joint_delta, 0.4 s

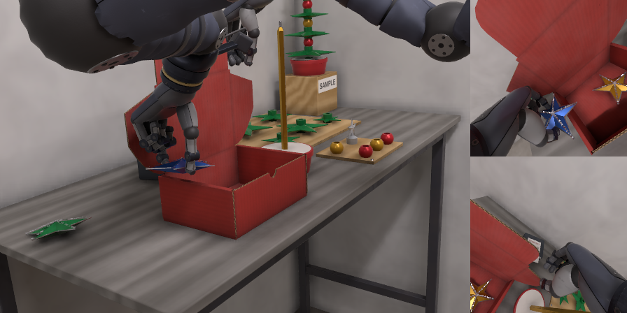R joints 50 12 -21 80 19 -88 13, 686 -170 1046, 0 0 -100, 100 10 0, 18, tips 15 30 125, 21 64 126, 4 63 126, -12 64 122, -28 66 109. L joints 65 30 -82 92 39 -73 68, 588 95 918, -10 1 -99, -99 -2 10, 26, tips 15 -19 124, 15 -75 125, 6 -45 64, -10 -41 57, -22 -41 52. Torso joints 776. Base. Camera -12 593 1148, 66 -69 -28, -73 -68 -6

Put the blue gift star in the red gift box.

R501500500500500499500499t500500500i500500499m500500500r500500500l500500500 L521479485470583604288485t500493499i501507499m500500500r500500500l501501501 T499 B500500500
